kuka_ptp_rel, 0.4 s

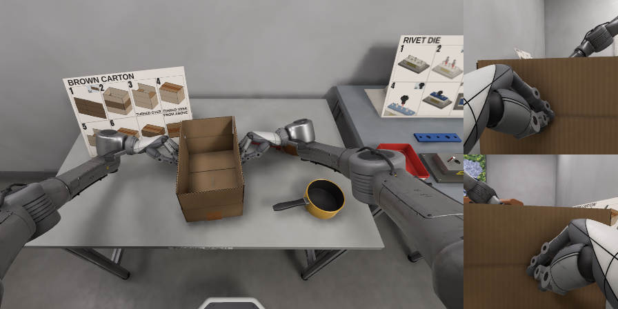R joints 53 23 -88 30 -4 79 87, 603 -38 872, -50 60 -63, 30 80 53, 0, tips 20 58 129, 28 56 136, 5 43 129, -11 55 131. L joints 37 37 -55 43 -28 80 95, 584 185 881, -38 -69 -61, -43 72 -54, 0, tips 20 -56 131, 28 -60 137, 6 -48 132, -11 -55 131. Torso joints 817. Base. Head 0 52. Camera 128 1 1509, 62 0 -79, 0 -100 0

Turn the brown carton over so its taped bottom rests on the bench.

R: PTP_REL {A1 -0.76, A2 5.59, A3 2.39, A4 7.70, A5 -2.35, A6 -2.99, A7 -4.17}
R: GRIP(0.6)
R: SET_thumb({thumb_x -4.1, thumb_y -32.5, thumb_z 19.0})
R: SET_index({index_x 4.7, index_y 20.3, index_z 10.3})
R: SET_middle({middle_x 1.0, middle_y 11.8, middle_z 4.9})
R: SET_ring({ring_x 0.0, ring_y 3.4, ring_z -0.1})
L: PTP_REL {A1 -2.06, A2 3.46, A3 2.20, A4 4.23, A5 -0.56, A6 -0.83, A7 -4.27}
L: SET_thumb({thumb_x -5.4, thumb_y 36.9, thumb_z 22.8})
L: SET_index({index_x 6.1, index_y -22.9, index_z 11.4})
L: SET_middle({middle_x 0.9, middle_y -12.7, middle_z 6.3})
L: SET_ring({ring_x 0.0, ring_y -5.2, ring_z 0.2})
